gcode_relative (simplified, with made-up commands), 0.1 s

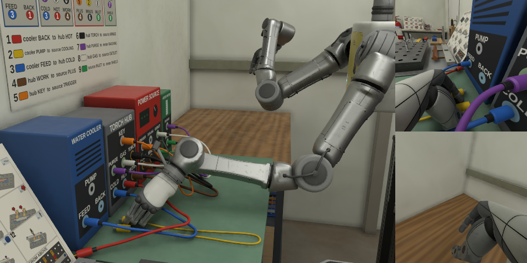R 505 -441 293, 37 21 -91, 43 -90 -3, 18, tips 15 27 134, 16 75 136, 7 47 80, -11 43 71. L 716 562 16, 60 -2 -80, 0 -100 2, 10, tips 15 -32 134, 17 -69 135, 7 -47 80, -11 -43 72. Base. Camera 330 1410 507, 22 -94 -27, -97 -23 0

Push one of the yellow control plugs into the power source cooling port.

T2 G91 G1 X0.0 Y0.0 Z0.0 A0.0 B0.0 C0.0 S2.8
T2 M100 (thumb) 0.0 -2.0 0.0
T2 M100 (index) 0.0 1.5 0.0
